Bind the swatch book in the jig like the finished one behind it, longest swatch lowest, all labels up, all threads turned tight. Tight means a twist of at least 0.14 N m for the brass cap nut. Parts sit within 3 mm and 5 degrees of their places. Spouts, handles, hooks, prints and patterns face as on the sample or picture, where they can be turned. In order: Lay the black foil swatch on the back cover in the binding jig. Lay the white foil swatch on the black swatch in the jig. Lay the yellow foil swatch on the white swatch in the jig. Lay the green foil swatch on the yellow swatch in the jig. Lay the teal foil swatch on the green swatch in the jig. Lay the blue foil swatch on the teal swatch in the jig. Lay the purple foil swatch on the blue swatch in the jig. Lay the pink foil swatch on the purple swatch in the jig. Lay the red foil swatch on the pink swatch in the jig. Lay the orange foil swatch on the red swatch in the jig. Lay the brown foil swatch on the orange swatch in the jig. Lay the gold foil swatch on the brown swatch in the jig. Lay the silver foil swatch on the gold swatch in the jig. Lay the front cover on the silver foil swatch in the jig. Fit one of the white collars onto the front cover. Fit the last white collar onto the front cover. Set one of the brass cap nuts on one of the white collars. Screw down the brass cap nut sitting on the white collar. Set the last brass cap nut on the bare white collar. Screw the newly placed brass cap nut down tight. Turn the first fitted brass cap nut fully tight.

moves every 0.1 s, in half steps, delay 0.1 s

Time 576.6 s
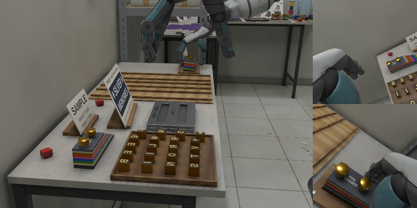C519 R542592664500600500401500512068t521514654i534603655m509602655e674497678 L513527409500600500600500505119t522514652i530370654m506370654e628484336

hold
Rm500500499
Ri500499500
hold
R502500501i499498500
R506500501
hold
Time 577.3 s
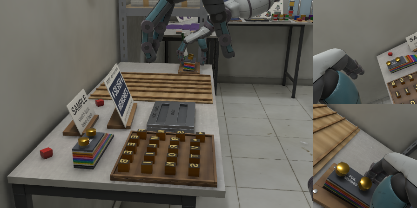C519 R543592664500600500401500512069t521514654i534603655m509603654e675497678 L513527409500600500600500505119t522514652i530370654m506370654e628484336

R506500499
R504500499m500499500
Ri500497500m500499501
R498500500
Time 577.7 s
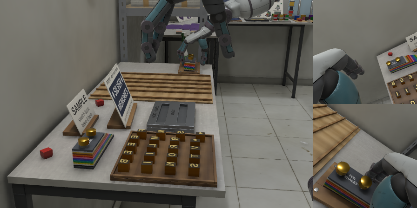C519 R544592664500600500401500512070t521514654i533604655m509603654e675496678 L513527409500600500600500505119t522514652i530370654m506370654e628484336

R494500501m499498500
R490500500i501496500
R488498501
R486498501
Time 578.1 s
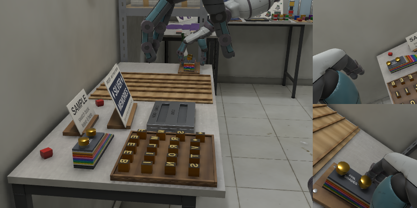C519 R542592664500600500401500512068t521514654i533602655m509602654e675497678 L513527409500600500600500505119t522514652i530370654m506370654e628484336

R486498501i500501500m501500500
R490498500
Ri500502500
hold
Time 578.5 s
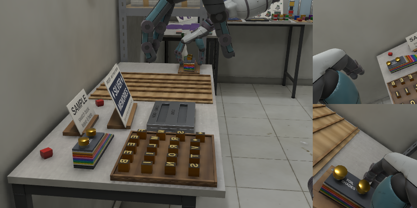C519 R540592664500600500401500512067t521514654i534601655m509602654e673499678 L513527409500600500600500505119t522514652i530370654m506370654e628484336

hold
R502488500
R500474500
R500462500
